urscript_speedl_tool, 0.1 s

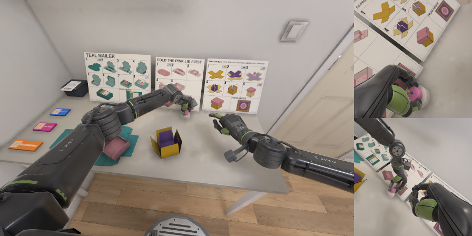R 175 438 361, -19 84 51, -26 -54 80, 0, tips 33 78 94, 29 110 122, 6 40 64, -10 37 59, -22 37 54. L 54 529 561, 2 100 4, -56 5 -83, 28, tips 15 -23 124, 24 -64 126, 6 -68 125, -10 -40 64, -21 -39 58. Base. Head 6 46. Camera 1371, 0 72 69, 100 0 0

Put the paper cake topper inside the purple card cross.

speedl(in_tool([0.000, 0.000, 0.000, 0.00, 0.00, 0.00]), a=5) # right
rq_move(255) # right
set_thumb([0.000, 0.000, 0.000]) # right
set_index([0.000, 0.000, 0.000]) # right
set_middle([0.000, 0.000, 0.000]) # right
set_ring([0.000, 0.000, 0.000]) # right
set_little([0.000, 0.000, 0.000]) # right
speedl(in_tool([0.000, -0.005, -0.099, 0.00, 0.00, 0.00]), a=5) # left
rq_move(222) # left
set_thumb([0.000, 0.000, 0.000]) # left
set_index([0.000, 0.000, 0.000]) # left
set_middle([0.000, 0.016, -0.006]) # left
set_ring([0.000, -0.010, -0.012]) # left
set_little([0.000, 0.000, 0.000]) # left
set_base([0.000, 0.000, 0.00])
set_head([0.00, 0.00])
